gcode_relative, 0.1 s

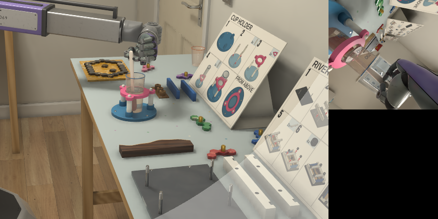R 700 -299 186, -69 -72 -2, 72 -69 0, 0, tips 18 37 104, 19 58 104, 7 33 70, -8 29 64, -17 31 56. Base. Camera 817 -1889 659, 0 93 -37, 100 2 4

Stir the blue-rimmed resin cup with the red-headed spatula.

G91 G1 X0.0 Y-0.3 Z0.0
